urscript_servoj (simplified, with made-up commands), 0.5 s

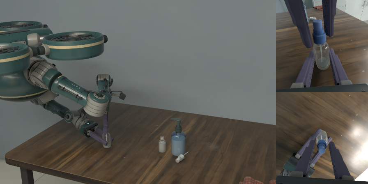R joints 38 59 -46 123 68 -100 -89, 274 -238 840, 0 -1 -100, -64 -77 1, 36. L joints 31 -4 -84 65 -131 5 -18, 275 -245 781, 24 -91 -34, -97 -26 -1, 33. Torso joints 517. Camera -660 -1535 1539, 62 72 -31, 75 -66 -2
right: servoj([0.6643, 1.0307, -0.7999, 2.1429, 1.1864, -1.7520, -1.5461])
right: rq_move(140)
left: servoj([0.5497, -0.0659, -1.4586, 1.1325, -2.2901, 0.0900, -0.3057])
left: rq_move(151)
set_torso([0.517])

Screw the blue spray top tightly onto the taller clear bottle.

right: servoj([0.6615, 1.0327, -0.7984, 2.1455, 1.1883, -1.7489, -1.5484])
right: rq_move(255)
left: servoj([0.5480, -0.0653, -1.4584, 1.1332, -2.2899, 0.0921, -0.3050])
left: rq_move(180)
